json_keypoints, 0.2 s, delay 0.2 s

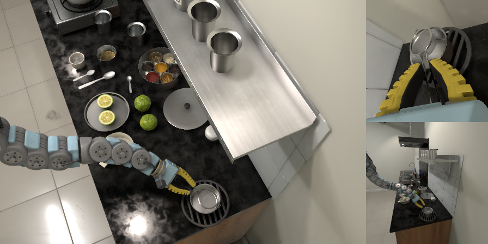R 716 -336 82, 59 -63 -50, -80 -39 -45, 11. Base. Camera 519 -702 1376, 19 43 -88, 91 -42 0
{"arm": {"points": [645.1, -260.8, 142.5, 728.5, -330.1, 88.9, 704.0, -342.2, 75.1]}, "base": [0.0, 0.0, 0.000]}

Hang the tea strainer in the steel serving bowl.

{"arm": {"points": [643.6, -260.7, 132.8, 723.7, -331.4, 77.1, 705.0, -340.6, 66.6]}}
